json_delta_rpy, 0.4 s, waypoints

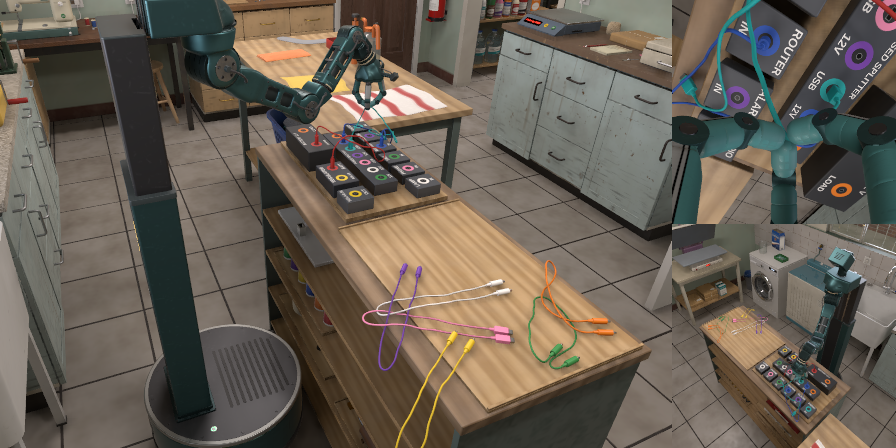R 608 194 1065, -1 0 -100, -100 -1 1, 1, tips 0 -9 138, 10 6 141, -5 3 137. Base. Camera -180 -1329 1717, 34 77 -54, 92 -40 1

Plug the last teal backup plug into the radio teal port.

{"arm": {"position": {"x": 7.2, "y": 1.6, "z": 24.0}, "rotation": {"roll": 0.2, "pitch": -0.6, "yaw": 0.1}, "grip": 0.00, "thumb": {"thumb_x": 0.0, "thumb_y": 5.6, "thumb_z": -4.5}, "index": {"index_x": -13.1, "index_y": -7.2, "index_z": -11.2}, "middle": {"middle_x": 7.6, "middle_y": -4.2, "middle_z": -6.7}}, "base": {"forward": 0.1, "left": 0.0, "turn_left": 0.0}}
